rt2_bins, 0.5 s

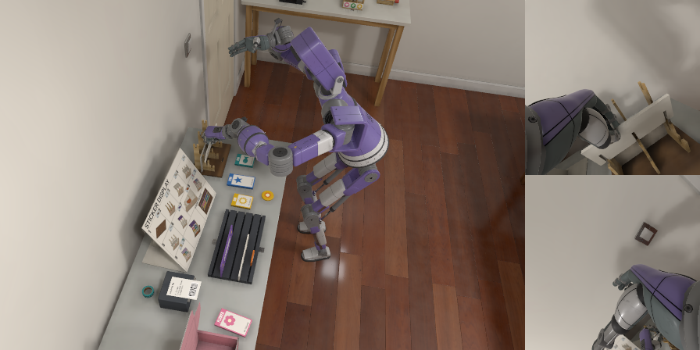R 458 -152 531, 58 81 6, 79 -54 -29, 96, tips 15 -12 123, 21 106 124, 4 106 125, -13 107 122. L 610 13 152, 22 -18 -96, -90 33 -27, 1, tips 16 -40 123, 23 -57 125, 6 -56 124, -10 -43 56. Base. Camera 604 1532 1675, -11 -65 -76, -99 10 5

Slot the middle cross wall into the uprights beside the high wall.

0 128 128 128 128 128 128 0 128 128 128 128 128 128 128 128 128 128 128 128 129 128 108 127 130 127 255 128 128 128 128 128 128 128 128 128 128 128 128 128 128 128
